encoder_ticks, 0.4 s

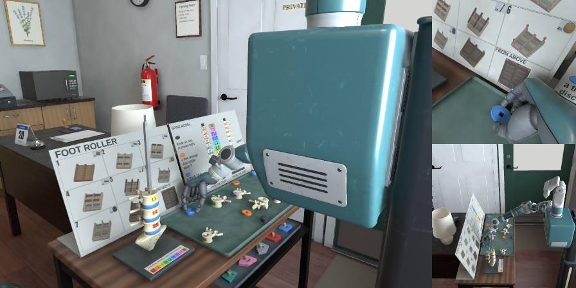R joints 39 52 -60 69 106 -35 -18, 580 -255 23, -10 43 -90, 97 24 1, 16, tips 15 26 125, 15 71 125, 6 44 74, -10 40 66, -21 39 60. Torso joints 742. Base. Camera -109 437 522, 62 -74 -27, -77 -64 -1
2496,2644,1364,2835,3258,1654,1839,16,15,26,125,15,71,125,6,44,74,-10,40,66,-21,39,60,742,0,0,2048

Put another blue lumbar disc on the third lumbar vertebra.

2497,2649,1364,2841,3257,1653,1844,0,16,38,122,16,58,122,6,44,70,-10,40,62,-21,39,57,742,0,0,2048
